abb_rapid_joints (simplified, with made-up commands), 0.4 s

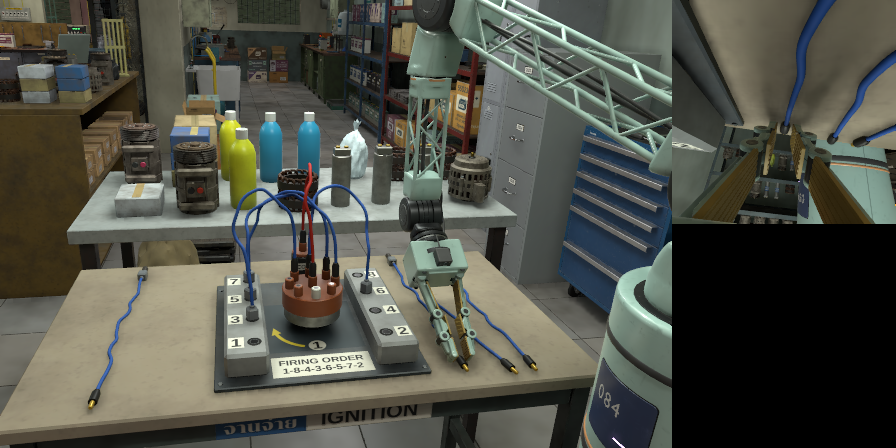R joints 69 66 116 19 54 -1, 247 -325 30, -3 82 -57, -100 -4 0, 24. Torso joints 238. Base. Camera 675 586 655, -17 -92 -35, -99 17 3
MoveAbsJ [69.4,65.8,115.5,18.9,54.3,-0.6], v10, fine, tool0;
g_MoveTo 23.7;
Set_torso [238.5];
Set_base [0.0,0.0,0.0];

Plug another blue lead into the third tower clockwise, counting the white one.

MoveAbsJ [69.4,65.8,115.5,18.8,54.4,-0.6], v10, fine, tool0;
g_MoveTo 0.0;
Set_base [0.1,-0.1,0.0];
